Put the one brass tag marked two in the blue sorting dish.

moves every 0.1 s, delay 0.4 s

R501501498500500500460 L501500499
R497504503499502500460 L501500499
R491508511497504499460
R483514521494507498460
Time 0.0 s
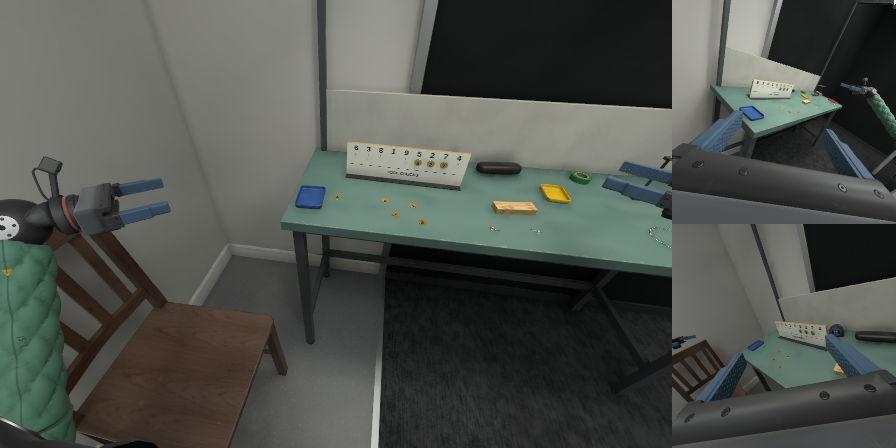C541 R633566365438507578578508562110e681624212 L418579365584507553554488416110e381671255

R477520529491511497460e520463525
R472524533490513496462e512476538
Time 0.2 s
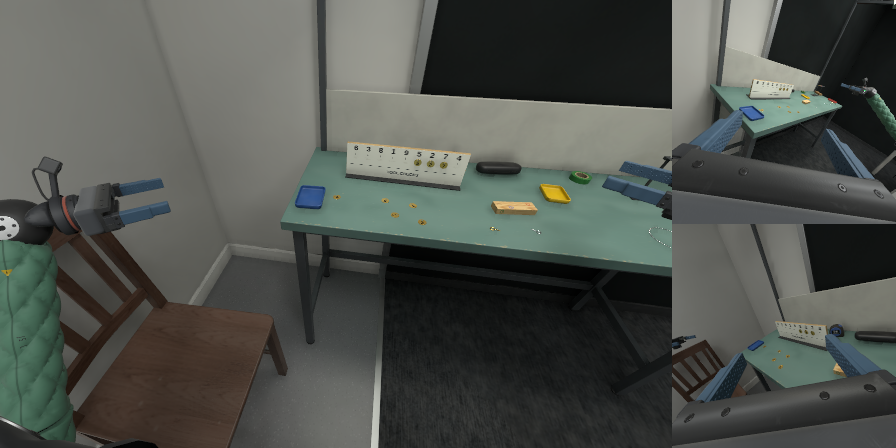C541 R632566366438508578579508561107e681623212 L418579365584507553554488416110e381671256

R470526535490513496500e498499552
R469527538489514496500e484522566
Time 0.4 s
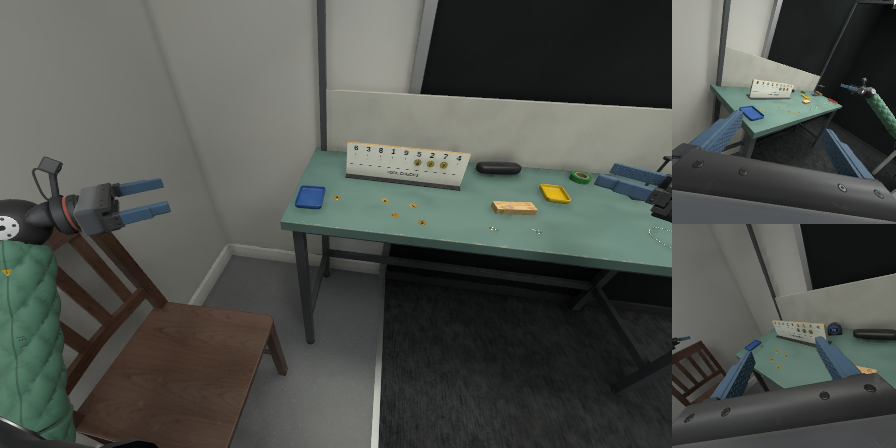C541 R629569371442511581581510557070e684618214 L418579365584507553554488416110e381671256

R469526539488515496500
R468525539488516495500
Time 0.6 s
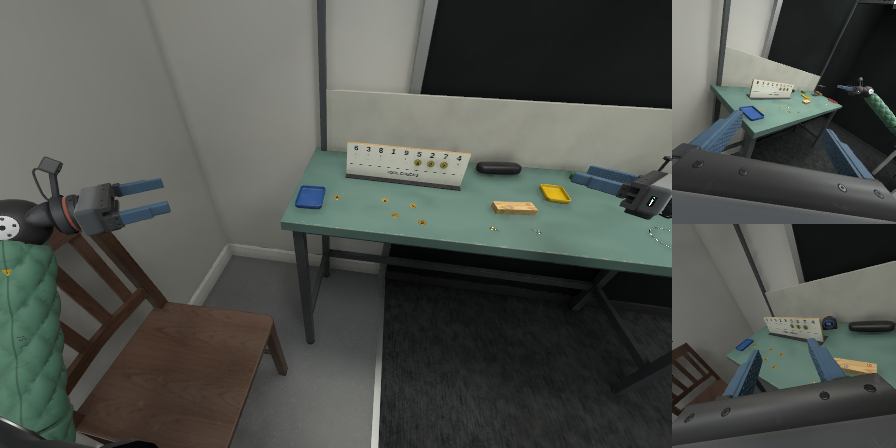C541 R623573377450519584586511549043e688612219 L418579365584507553554488416110e381671256

R467525539488516495500
R466526539488515496500
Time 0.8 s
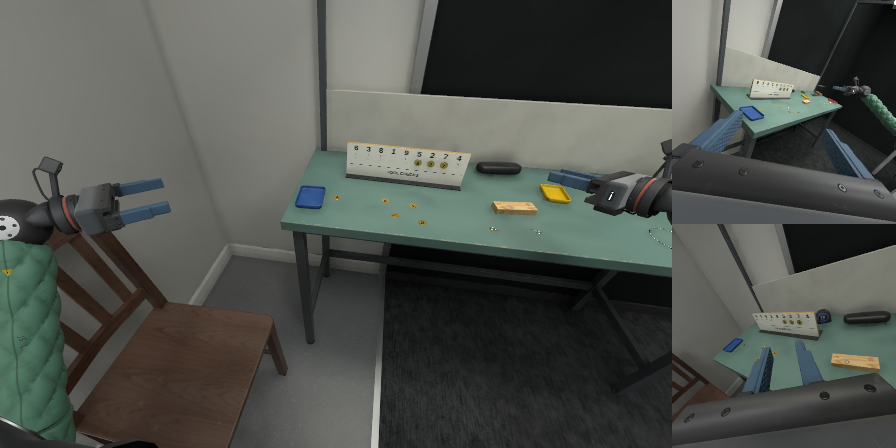C541 R617579385458527587591512540032e686615230 L418579365584507553554488416110e381671255

R467526538488515496500
R467526538488516495500
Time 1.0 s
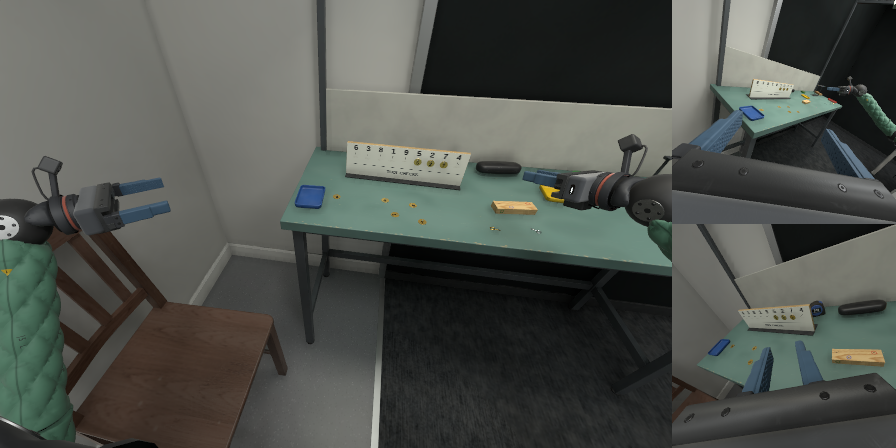C541 R610584393468535588595512529032e680622243 L418579365584507553554488416110e381671255

R469525536489516495500
R471524533488515495500
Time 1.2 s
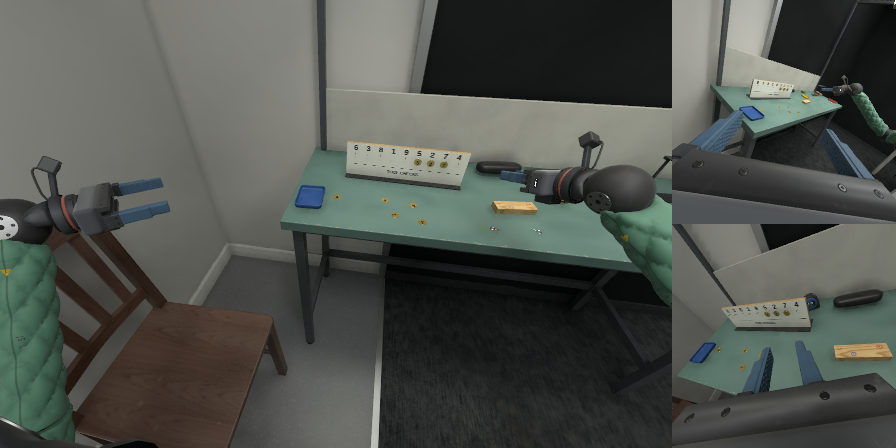C541 R604589401479543588598511518032e672627256 L418579365584507553554488416110e381671255

R478520527488515496500
R481518526489513496500
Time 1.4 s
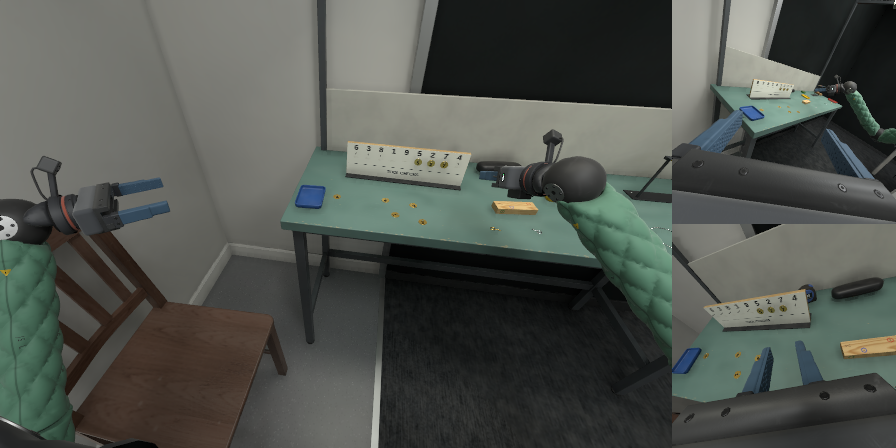C541 R597595409490551585599509507032e664631270 L418579365584507553554488416110e381671255

R480519531492510497500e467487548
R480520537496506498500e478478543
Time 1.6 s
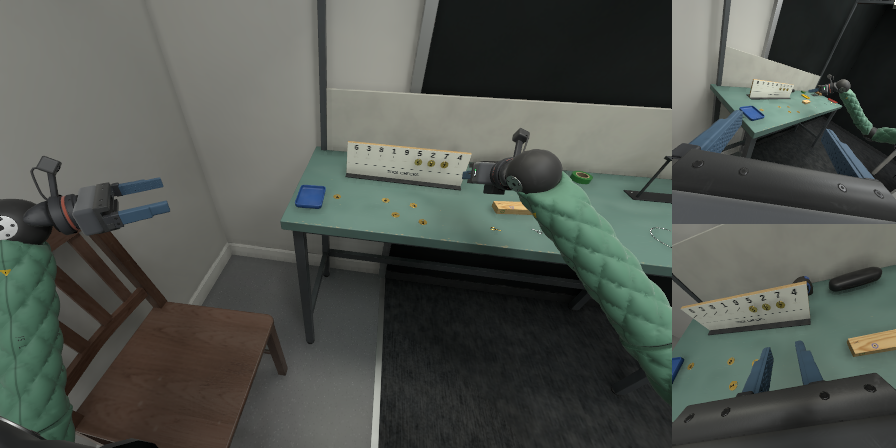C541 R591600417500558581600506496032e655632282 L419579365584507553554488416110e382671255

R483520539e489471536
R487519536e487478531
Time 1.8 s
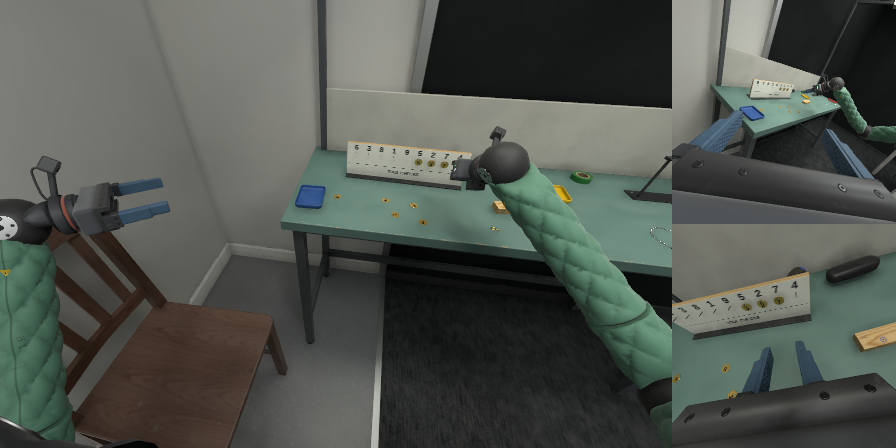C541 R587603422510564576599502486032e649631291 L419579364584507553554488416110e382671255

R494513528
R498508516
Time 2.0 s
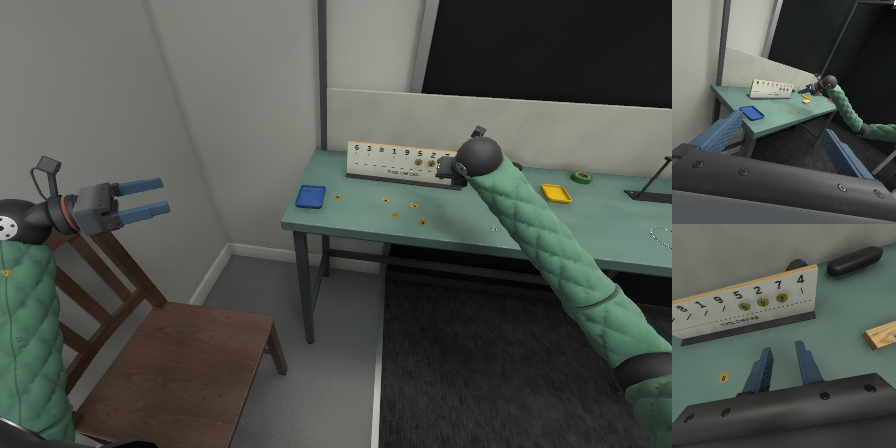C541 R583608429514567573598500481032e645628298 L419579364584507553554488416110e382671254

hold
hold
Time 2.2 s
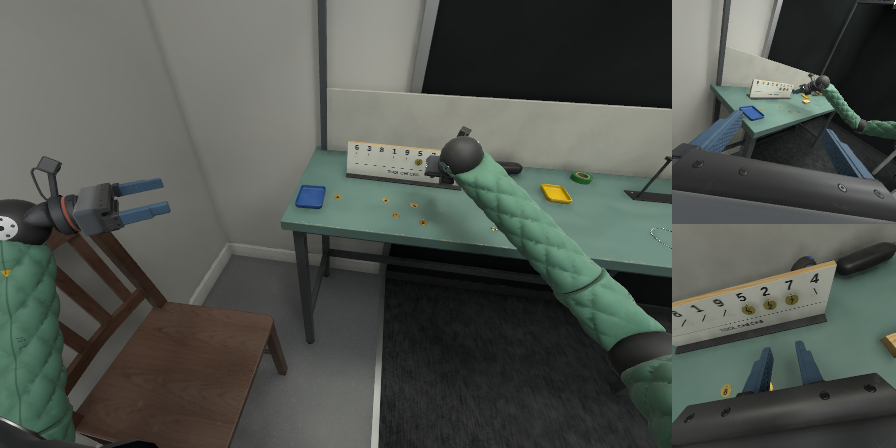C541 R580611438515567573598499480032e644622303 L419579364584507553554488416110e382671254

hold
R501501499
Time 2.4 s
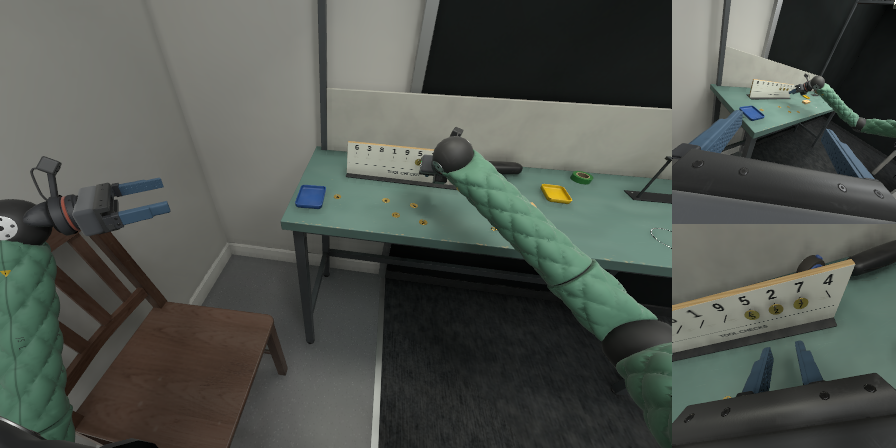C541 R579613441515567573598500480032e643622305 L419579364584507553554488416110e382671254

hold
R501501499
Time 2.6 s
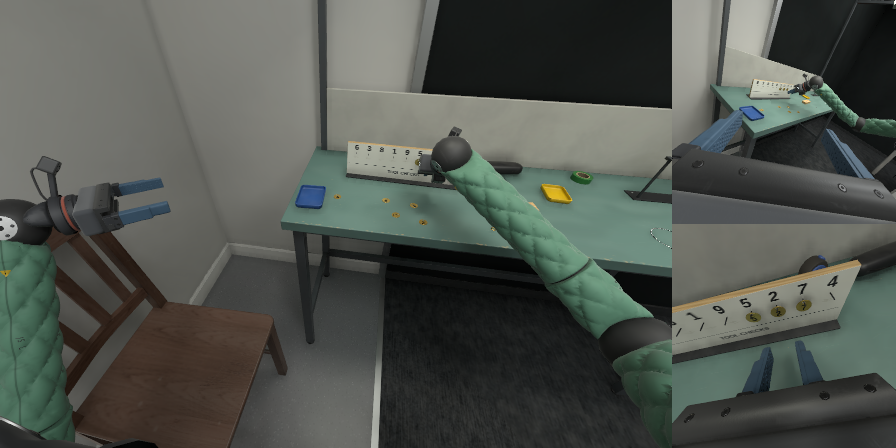C541 R579613442515567573598500480032e642622305 L419579364584507553554488416110e382671254

R502501499
hold
hold
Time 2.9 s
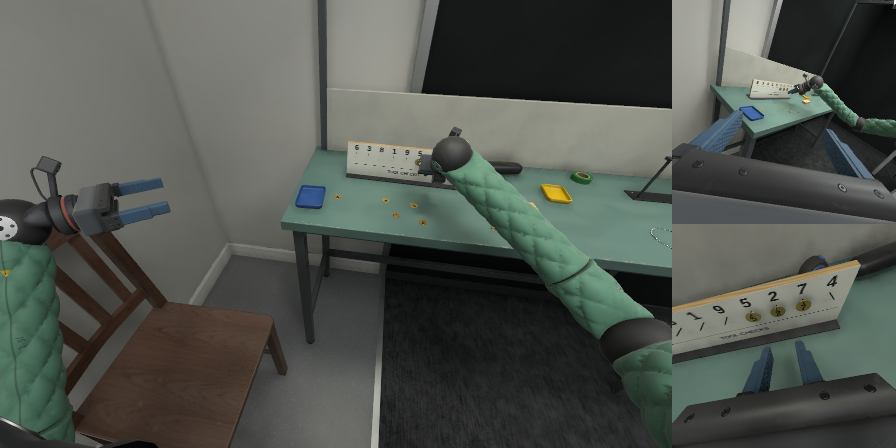C541 R579613442515567573598500480032e642622305 L419579364584507553554488416110e382671254

hold
R502501505
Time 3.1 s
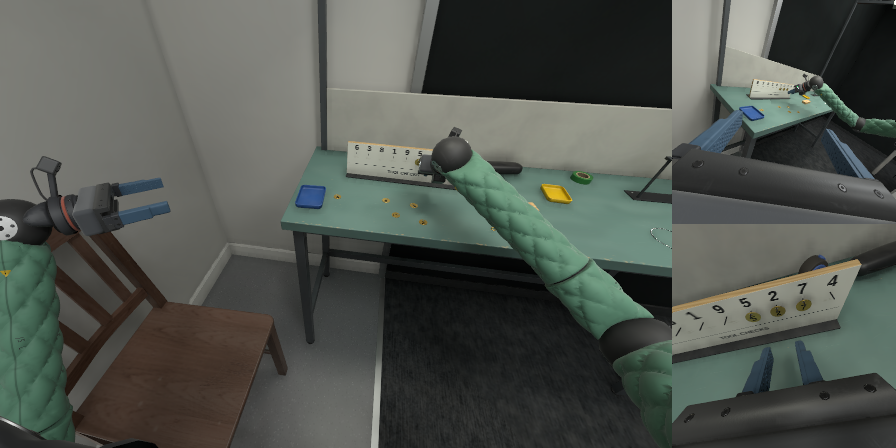C541 R579614442515567573598500481032e642622305 L419579364584507553554488416110e382671254

R503502512
R504503519
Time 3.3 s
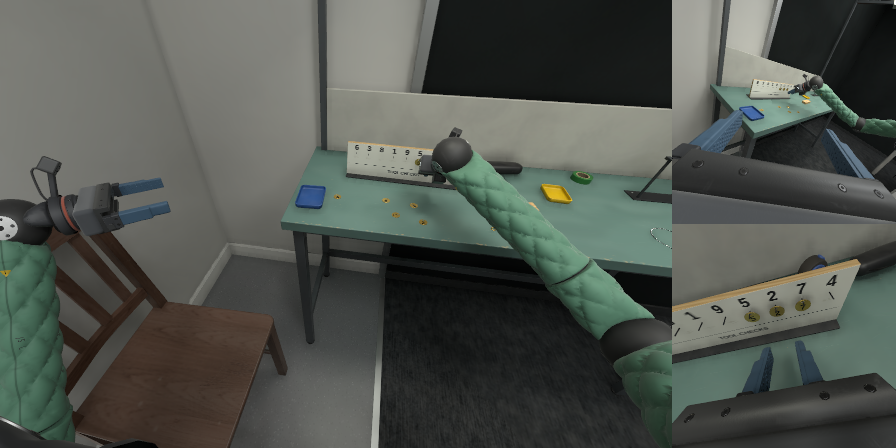C541 R579614442515567573598500481032e642622305 L419579364584507553554488416110e382671254

R505503522
R505502520
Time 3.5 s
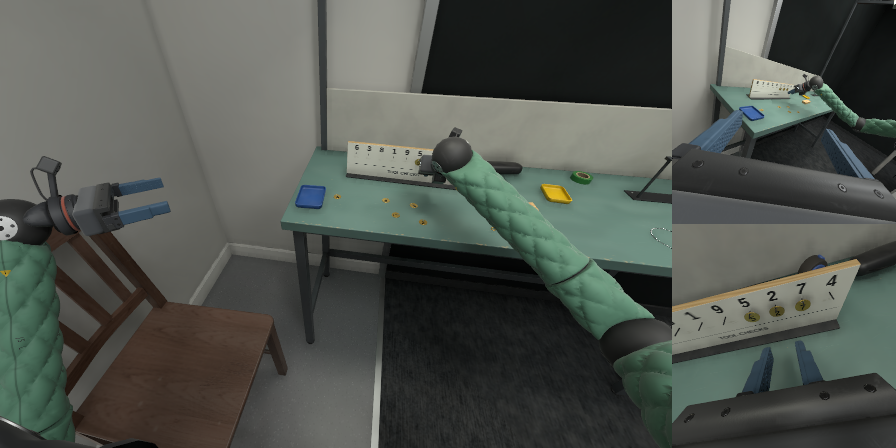C541 R579614443515567573598500481032e642622305 L419579364584507553554488416110e382671254

R503501516500499501500
R503501513
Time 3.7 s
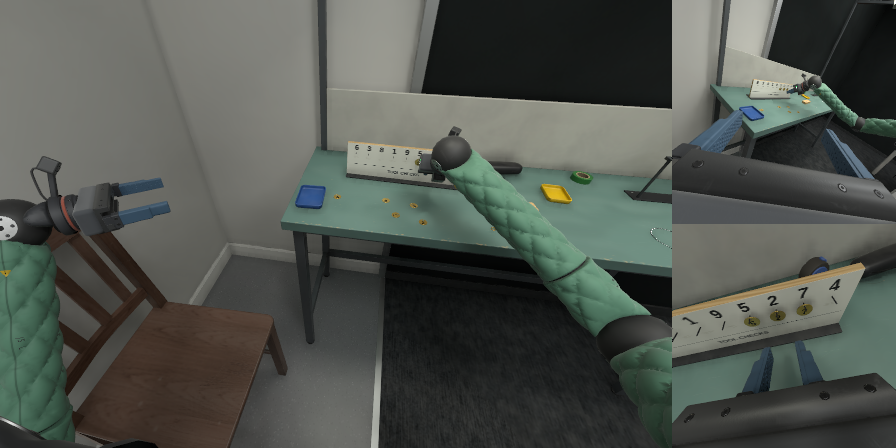C541 R580614447515567573598500481032e641621307 L419579364584507553554488416110e382671254

R504501511
R503500509e490491513
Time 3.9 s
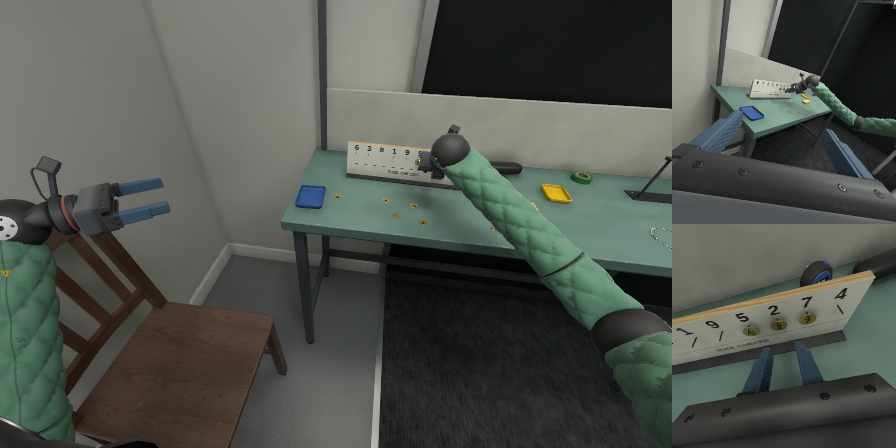C541 R581615451515567573598500481032e639620309 L419579364584507553554488416110e382671254

R502500507e493488513
Re494490511
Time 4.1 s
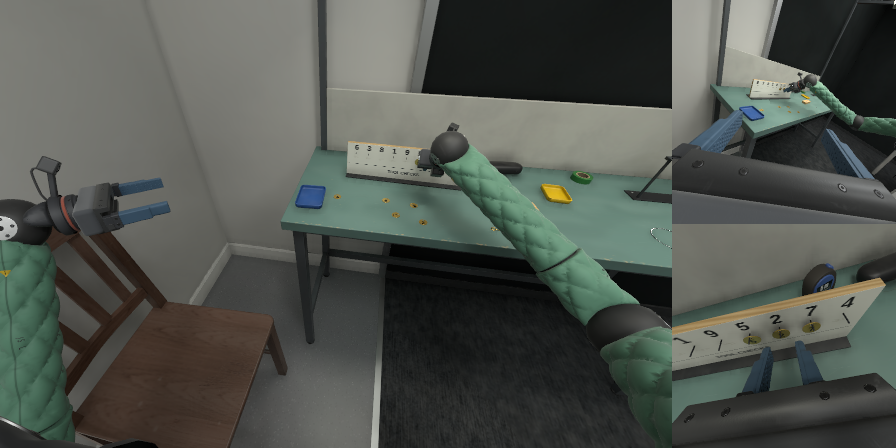C541 R581615454514567573598500481032e638619311 L419579364584507553554488416110e382671254

R502500500
hold
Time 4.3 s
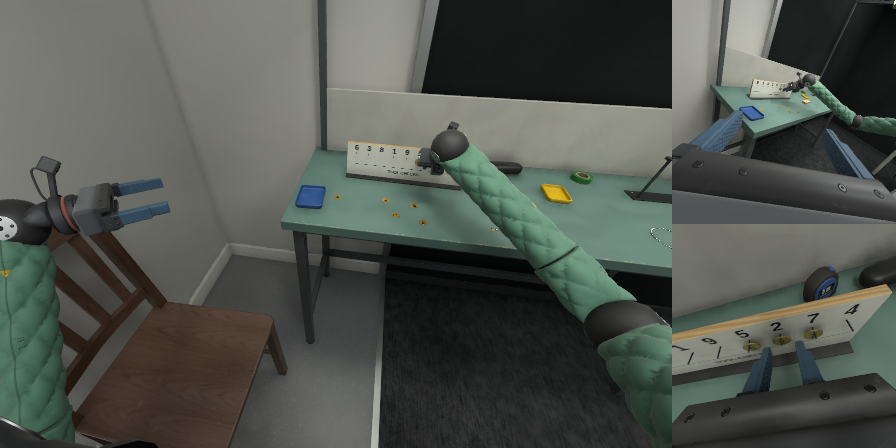C541 R582615457514567573598501481032e638618312 L419579364584507553554488416110e382671254

R501500499
hold
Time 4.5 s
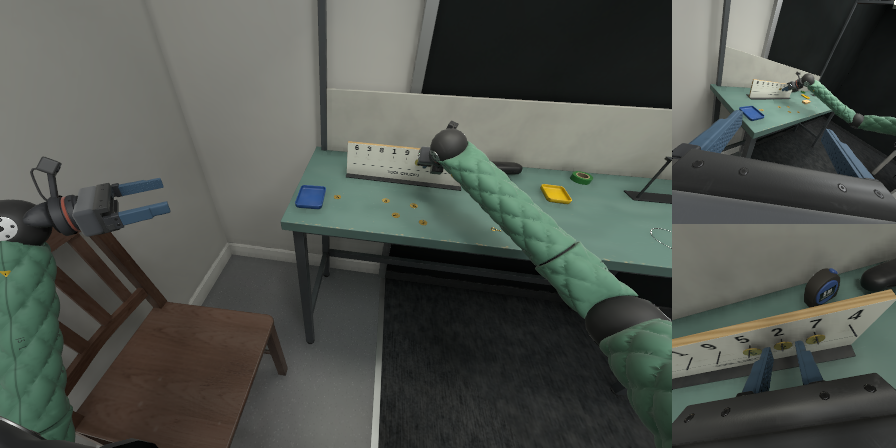C541 R582615458514567573598500481032e638616313 L419580364584507553554488416110e382671254

hold
hold
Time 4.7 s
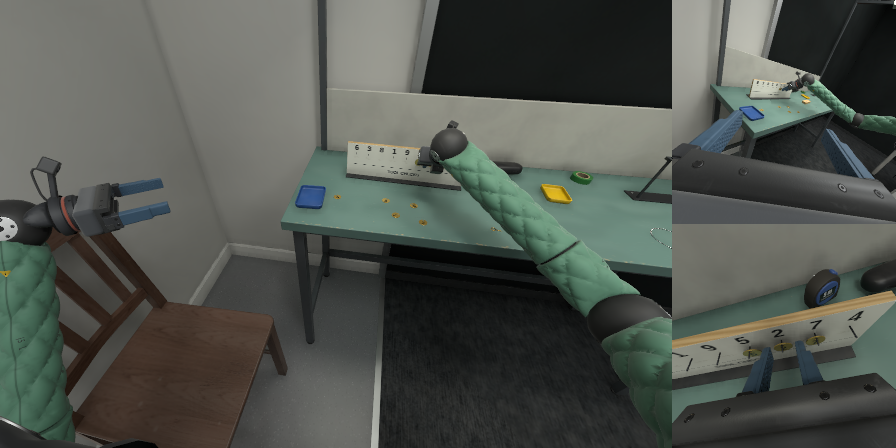C541 R582615458514567573598500481032e639616313 L419579364584507553554488416110e382671254

hold
hold
R500499499500500500488
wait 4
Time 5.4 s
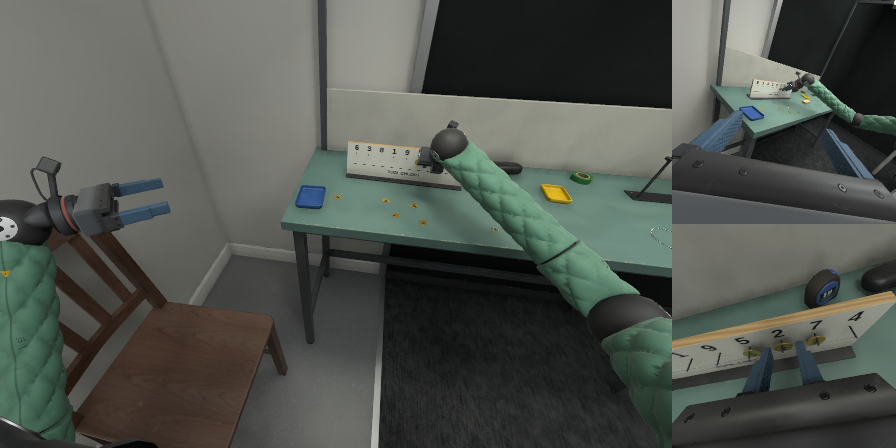C541 R582615458514567573598500481032e638616313 L419579364584507553554488416110e382671254

hold
R501501498500500500494
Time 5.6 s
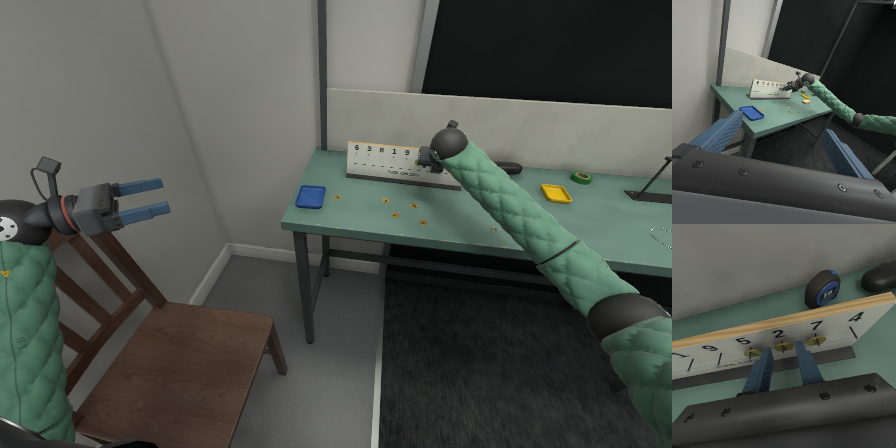C541 R582615458514567573598500481024e638616313 L419579364584507553554488416110e382671254

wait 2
R501501499
hold
R501500497
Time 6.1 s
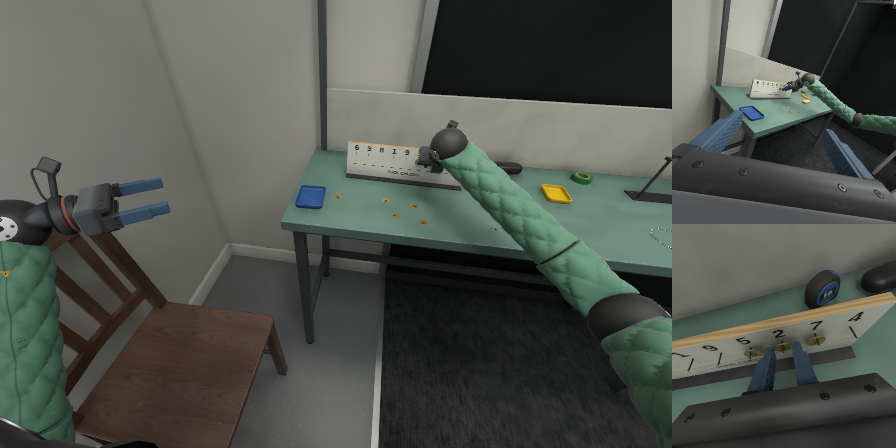C541 R582615458514567573598500481024e638616313 L419579364584507553554488416110e382671254

R500500494
R499499491
R499498489
R498495485
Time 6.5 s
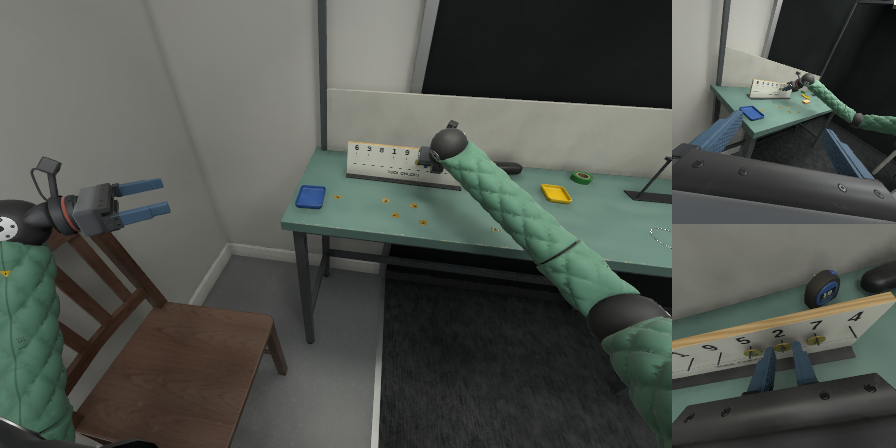C541 R582615458514567573598500481024e639616313 L419579364584507553554488416110e382671254

R497492480
R488489476500499500500
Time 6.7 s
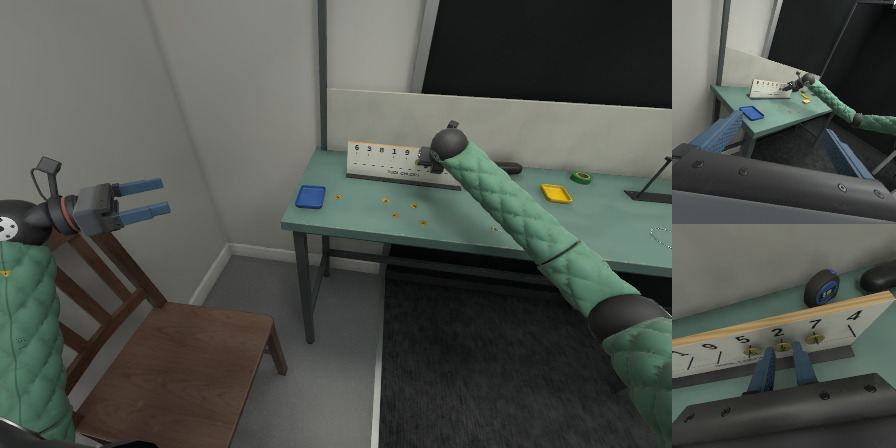C541 R582615456514567573598500481024e639616312 L419580364584507553554488416110e382671254

R473490474499498500500
R459494479498496500500
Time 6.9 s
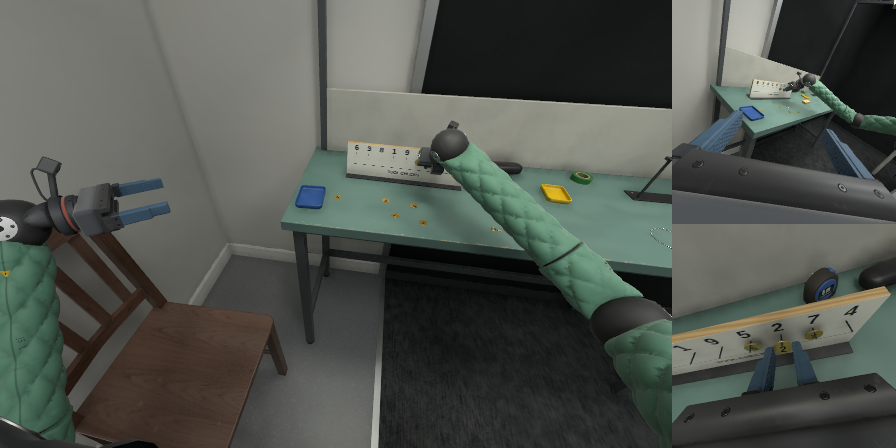C541 R581614454514567573598500481024e640616311 L419579364584507553554488416110e382671254

R449498487498494500500
R445501493497493500500
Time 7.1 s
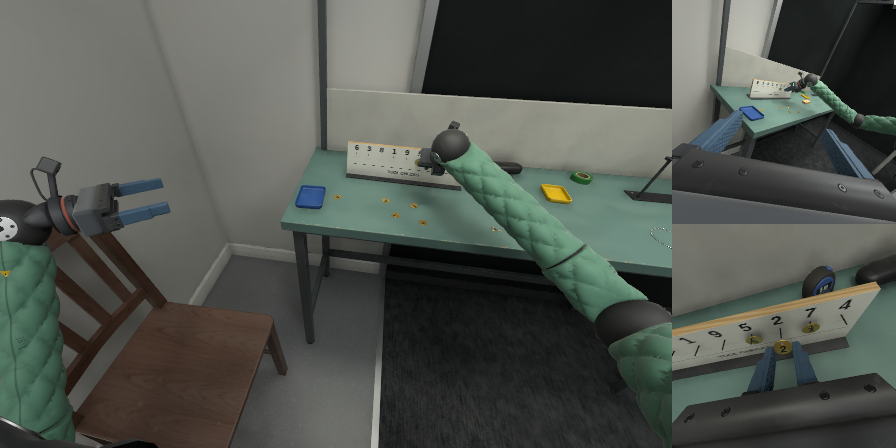C541 R580612450514567573598500481024e642617309 L419579364584507553554488416110e382671254

R444501495497493500500
R443501494497493501500
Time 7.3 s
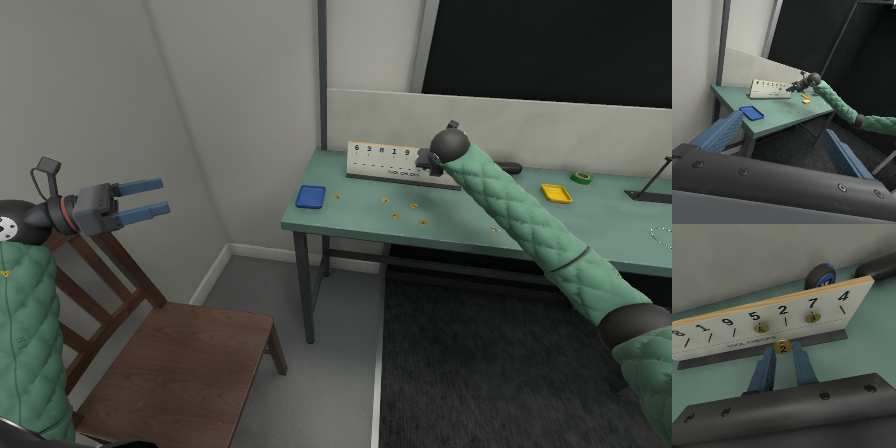C541 R573610445512567573599500483024e640618310 L419579364584507553554488416110e382671254

R443501494498493501500
R444501494498492500500
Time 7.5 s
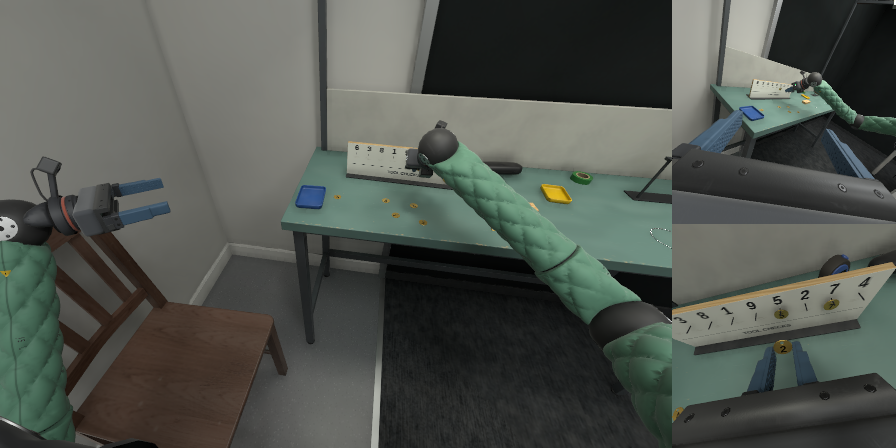C541 R563610443509569572599500488024e635618314 L419580364584507553554488416110e382671254

R444501494498492500500
R445501494497493500500e464489525
